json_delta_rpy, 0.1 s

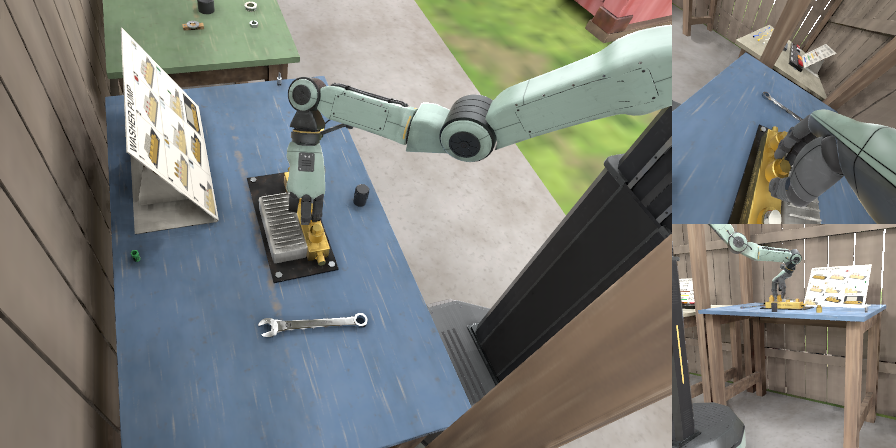R 542 -282 933, 0 0 -100, 28 96 0, 28, tips 19 29 149, 31 76 150, 8 77 150, -13 48 80. Base. Camera 788 372 1817, -26 -54 -80, -95 30 11

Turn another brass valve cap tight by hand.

{"arm": {"position": {"x": 0.3, "y": -0.1, "z": 0.4}, "rotation": {"roll": 0.0, "pitch": 0.0, "yaw": -0.2}, "grip": 0.10, "thumb": {"thumb_x": 0.4, "thumb_y": 5.1, "thumb_z": -1.0}, "index": {"index_x": -0.9, "index_y": -1.7, "index_z": -0.9}, "middle": {"middle_x": 0.0, "middle_y": -2.1, "middle_z": -0.6}, "ring": {"ring_x": 0.0, "ring_y": 0.0, "ring_z": -2.0}}}
